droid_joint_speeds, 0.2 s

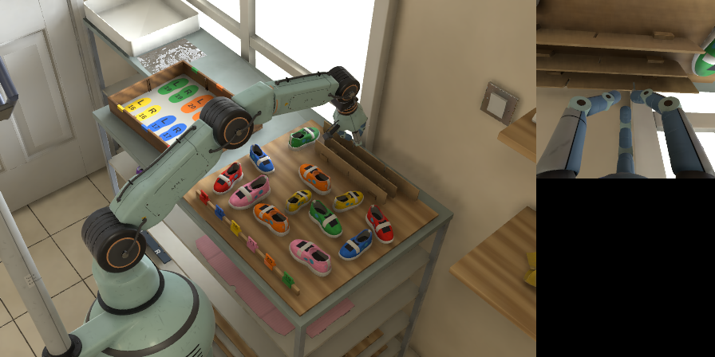R joints 96 57 45 15 59 -72, -74 -767 920, 1 -35 -94, 89 -42 17, 18, tips 0 -17 147, 15 8 146, -15 8 146. Torso joints 165. Base. Camera -960 319 2144, 53 -45 -71, -64 -77 1

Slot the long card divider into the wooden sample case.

[0.02, 0.31, -0.51, -0.02, 0.16, 0.14, 0.87, 0.000, 0.000, 0.000, 0.000, 0.000, 0.000, 0.000, 0.000, 0.000, 0.000, 0.000, 0.000, 0.00]
